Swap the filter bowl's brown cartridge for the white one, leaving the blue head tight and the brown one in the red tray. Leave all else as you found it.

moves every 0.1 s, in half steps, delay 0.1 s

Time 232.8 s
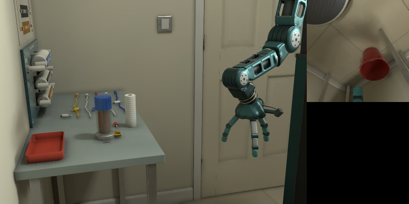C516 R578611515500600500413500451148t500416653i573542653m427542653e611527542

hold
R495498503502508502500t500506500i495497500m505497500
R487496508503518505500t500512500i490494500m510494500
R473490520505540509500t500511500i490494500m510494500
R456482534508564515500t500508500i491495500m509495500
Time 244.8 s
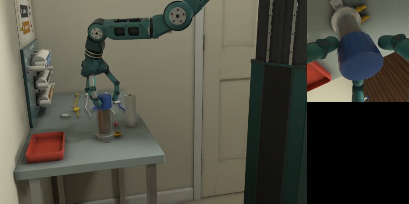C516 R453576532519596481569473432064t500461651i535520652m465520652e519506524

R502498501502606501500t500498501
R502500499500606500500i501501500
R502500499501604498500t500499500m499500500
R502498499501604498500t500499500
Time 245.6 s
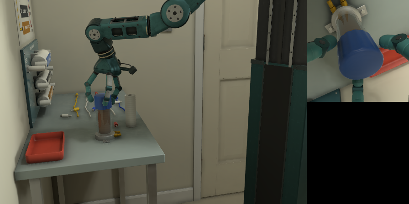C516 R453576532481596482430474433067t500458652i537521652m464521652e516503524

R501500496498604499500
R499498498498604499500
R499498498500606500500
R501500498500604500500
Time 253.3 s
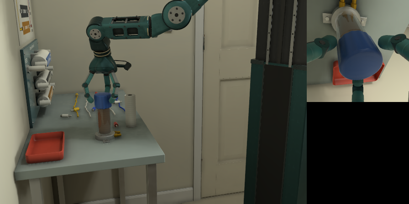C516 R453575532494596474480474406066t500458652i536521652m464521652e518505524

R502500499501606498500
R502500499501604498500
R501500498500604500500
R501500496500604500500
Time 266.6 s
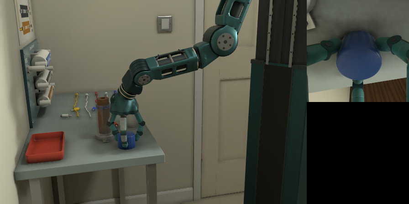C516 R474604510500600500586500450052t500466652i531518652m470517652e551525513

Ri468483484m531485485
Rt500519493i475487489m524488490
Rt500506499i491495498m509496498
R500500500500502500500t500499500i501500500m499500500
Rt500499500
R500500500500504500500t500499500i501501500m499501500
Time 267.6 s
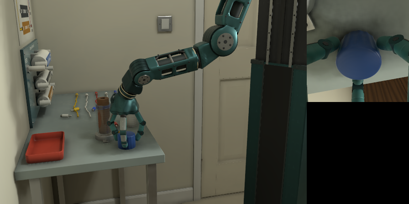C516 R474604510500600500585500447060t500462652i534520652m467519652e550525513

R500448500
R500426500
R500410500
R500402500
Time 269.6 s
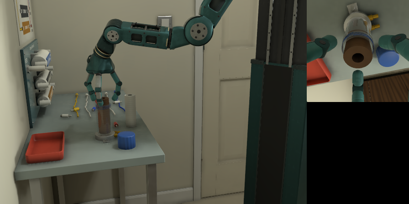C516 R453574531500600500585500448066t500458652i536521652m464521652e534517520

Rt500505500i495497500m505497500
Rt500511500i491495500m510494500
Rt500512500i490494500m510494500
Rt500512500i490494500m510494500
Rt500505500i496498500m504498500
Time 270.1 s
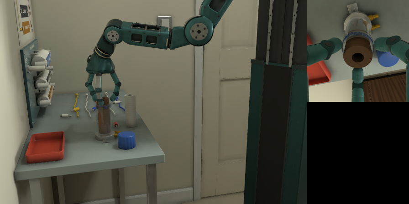C516 R453574531500600500585500448048t500468652i528516652m472516653e534517520

Rt500504499i494497498m506496498
Rt500509497i488493495m512493495
Rt500514494i482490492m518489491
R500500500
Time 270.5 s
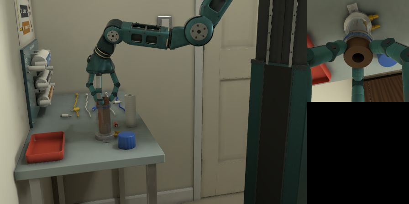C516 R453574531500600500585500448035t500475652i523513652m477513652e534517520

hold
hold
R500486500
R500470500
R500448500
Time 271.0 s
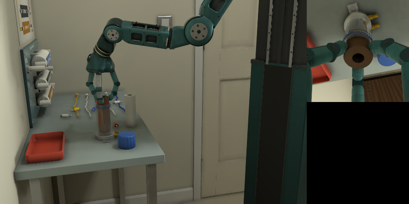C516 R453572531500600500585500448035t500475652i523513652m478513652e534517520

R500430500
R500418500
R500416500
R500416500
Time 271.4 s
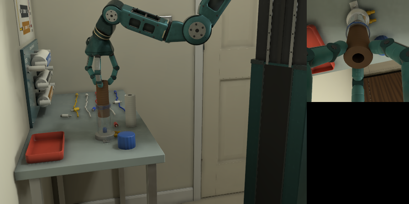C516 R453557531500600500585500448035t500475652i523513652m478513652e533516520

R497418495501498498500
R480428477501492498500
R461444457500484500500
R443466439500478500500
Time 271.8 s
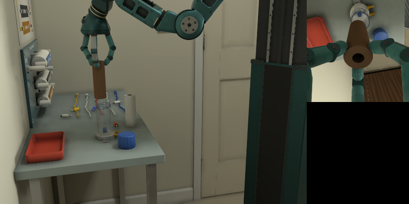C516 R450540528500600500588500452035t500475652i523513652m478513652e526512519

R434484428500476500500
R431492425500474500500
R431496425500472500500
R431496425499474502500
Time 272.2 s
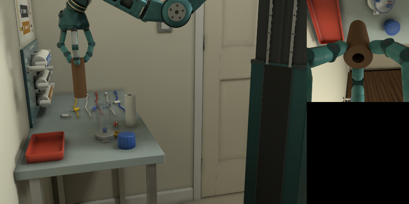C516 R434537511501600501596499472035t500475652i523513652m478513652e513499512

R431496425498474501500
R436496430498474501500
R441498438499478502500
R458498454499484502500
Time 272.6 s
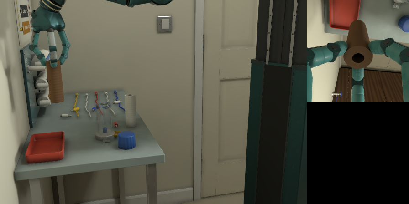C516 R421536497501600500599499488035t500475652i523513652m478513652e504486507

R473498471499490504500
R486500485
R495500496499498502500
hold
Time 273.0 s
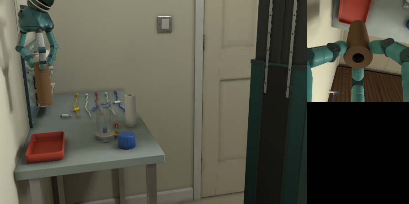C516 R416536491500600500600500495035t500475652i523513652m478513652e498471503

hold
hold
hold
R500500500
R500508500e500510500
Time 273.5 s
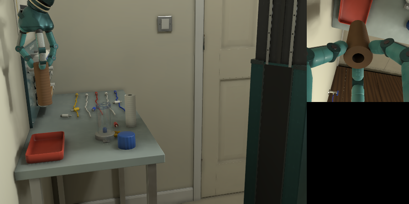C516 R416536492500600500600500495035t500475652i523513652m478513652e498471503

R500520500e500524500
R500534500e500536500
R501542498e500540500
R501550498e498532499
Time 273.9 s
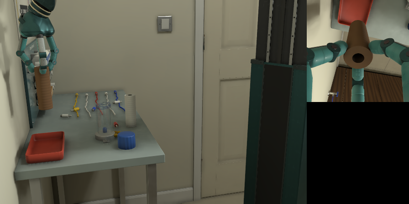C516 R416542492500600500600500495035t500475652i523513652m478513652e498478503

R500546500e496528499
R500540500e498534499
R500538500e500540500
R500540500e500542500
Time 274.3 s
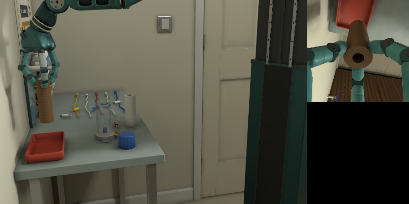C516 R416552492500600500600500495035t500475652i523513652m478513652e498485503

R500540500e500542500
R500542500e500540500
R500542500e500540500
R500540500e500544500
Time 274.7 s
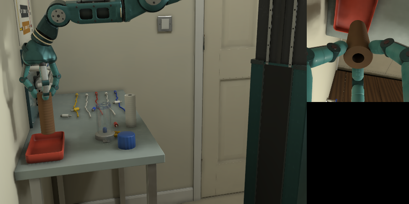C516 R416562491500600500600500495035t500475652i523513652m478513652e498494503

R500540500e500546500
R502544501e500544500
R500538500e500540500
R500540500e500540500
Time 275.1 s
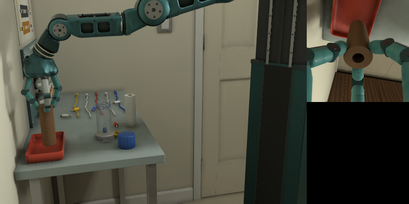C516 R416571492500600500600500495035t500475652i523513652m478513652e498504503

R500538500i484490493m516490493e500542500
R500532500e502548501
R500520500e502542501
hold
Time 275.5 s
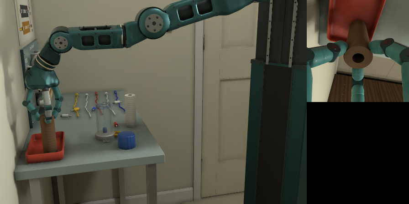C516 R416578492500600500600500495035t500475652i523513652m477513652e498511503

hold
hold
hold
hold
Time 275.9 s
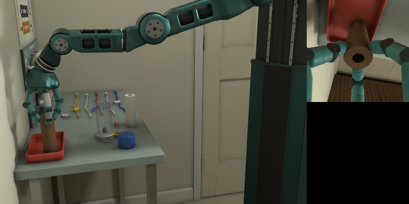C516 R416579492500600500600500495035t500475652i523513652m478513652e498514503

R500504500500502500500t500506498i492495497m508495497
Rt500501500i499500500m501500500
R502502501500502500500t500499500i501500500m499500500
R502500501500504500500t500499500i501501500m499501500
R500488500t500498500i502501500m498501500
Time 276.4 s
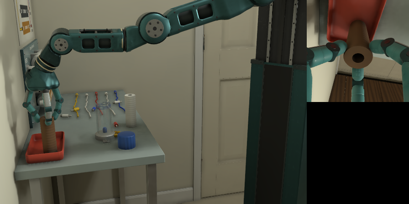C516 R416578492500600500600500494038t500473652i524514652m476514652e498514503

R502470501t500498500i502501500m498501500
R509448511500502500500t500491500i507504500m493504500
R521436527500506500500t500490500i508505500m492505500
R539448550500512500500t500492500m493504500
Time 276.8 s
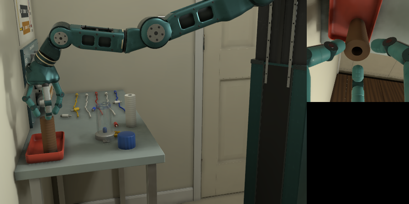C516 R417570493499600500600501491050t500467652i529517652m471516652e500520504

R558472570499518498500
R569490582499520498500
R570498586501520498500
R570502586501522498500
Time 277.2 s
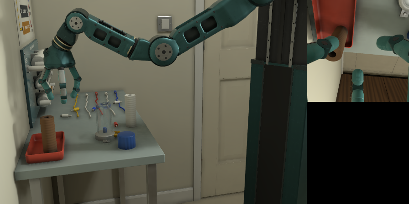C516 R430564508499600499598501478061t500461652i533519652m466519652e509537512

R572500587501522498500
R572500587501522496500
R571502589501522496500
R569502588501522498500
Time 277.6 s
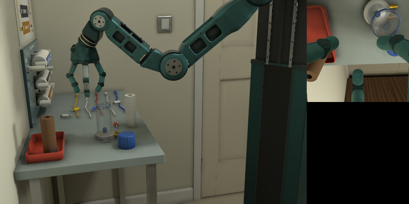C516 R444564525499600500594501465061t500461652i534519652m466519652e515545519

R569500588501522498500
R569500588501522498500
R570502586501522498500
R565506581501520498500
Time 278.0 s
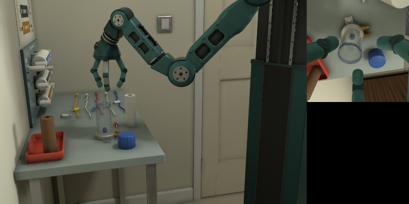C516 R461564546499600500585501448061t500461652i534519652m466519652e525553529

R561510575501518498500
R544514553501514498500
R524518530501508498500
R510516514
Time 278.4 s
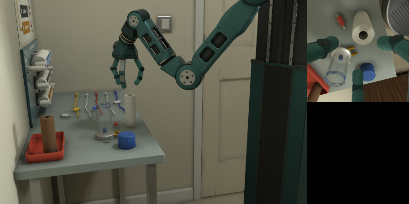C516 R473567560500600499578500438061t500461652i534519652m466519652e531557534

hold
hold
hold
R501510498
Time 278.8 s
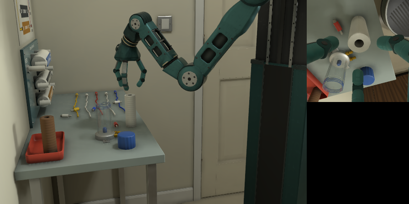C516 R474568561500600500578500437061t500461652i534519652m466519652e532557535

R503522497502500501500t500504499i495497499m505497499
R503536497t500502500i498499500m502499500
R501544496t500503499i496498499m504497499
R501540498t500508498i490494497m511494497
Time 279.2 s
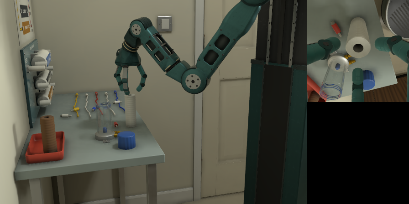C516 R474576560500600500578500437055t500464652i531518652m469518652e536560533

R500528500t500501500i498499500m502499500
R500516500t500498501i504502501m496502501
hold
Rt500498501
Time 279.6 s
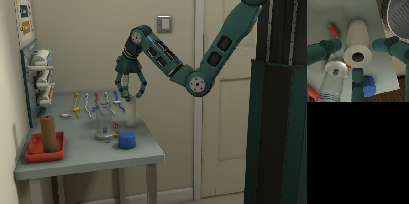C516 R474580560500600500578500437053t500465652i530517652m470517652e538561532

Ri501501501
Rt500502500i498499500m502499500
Rt500508500i493496500m507496500
Rt500512500i490494500m510494500
Rt500511500i490494500m510494500
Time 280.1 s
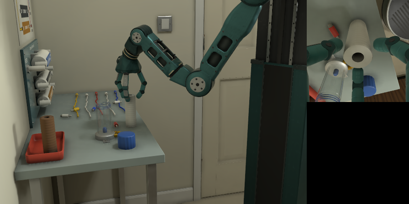C516 R474580560500600500578500437046t500469652i527516652m473516652e538561532

Rt500503499i496498499m504498499
Rt500506496i490494495m508495496
Rt500509496i488493494m511494495
hold
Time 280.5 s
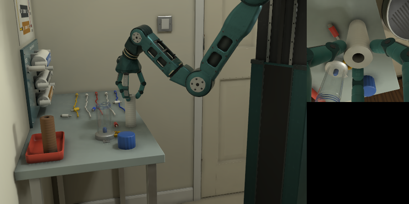C516 R474580560500600500578500437037t500473652i524514652m477513652e538561532

hold
R500496500t500508497
R500488500e500488500
R500474500e500474500
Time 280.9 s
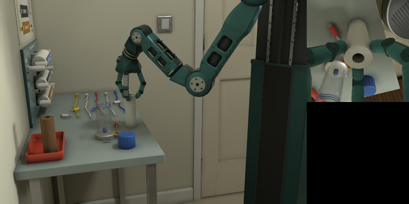C516 R474579560500600500578500437037t500473652i524514652m477513652e538561532

R500464500e500464500
R502454501e498458501
R502446501e493454502
R500450500e496456501
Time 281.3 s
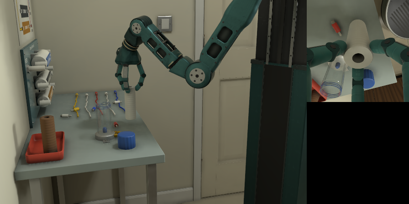C516 R474569560500600500578500437037t500473652i524514652m477513652e537552532

R500458500e500458500
R500460500e500458500
R500460500e500460500
R500458500e498460499
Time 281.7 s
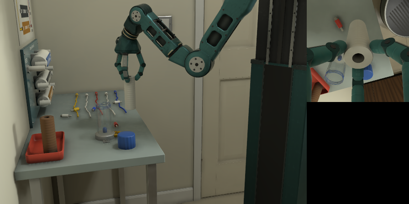C516 R474559560500600500578500437037t500473652i524514652m477513652e537542532

R500458500e498460499
R500462500e500460500
R500460500e500460500
R500462500e500460500
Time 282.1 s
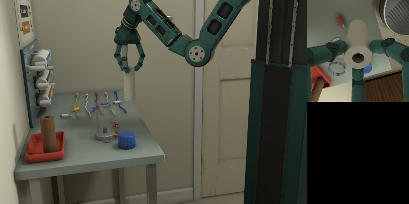C516 R474550560500600500578500437037t500473652i524514652m477513652e537534532

R500462500e500460500
R501460498e500460500
R501458498e500460500
R500466500e502462499
